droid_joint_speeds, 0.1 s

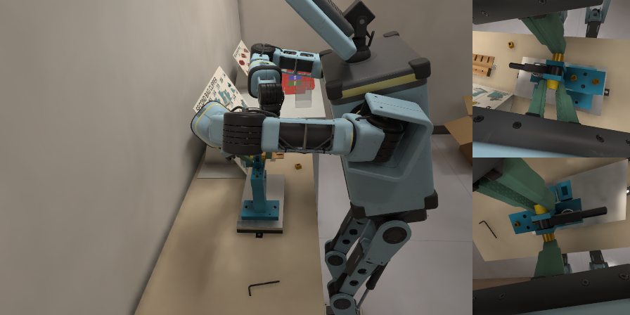R joints 113 15 -94 120 -88 75 -74, 311 32 243, 6 17 -98, 0 -99 -17, 0. L joints 118 22 -115 93 -38 71 48, 379 35 235, -49 -30 -82, 0 94 -34, 17. Torso joints 498. Base. Camera 207 1034 851, 18 -84 -52, -98 -15 -11

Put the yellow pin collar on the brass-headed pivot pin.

[0.00, 0.00, 0.00, 0.00, 0.00, 0.00, 0.00, 1.00, 0.01, 0.01, 0.00, 0.03, -0.01, -0.03, 0.02, 0.73, 0.000, 0.000, 0.000, 0.00]
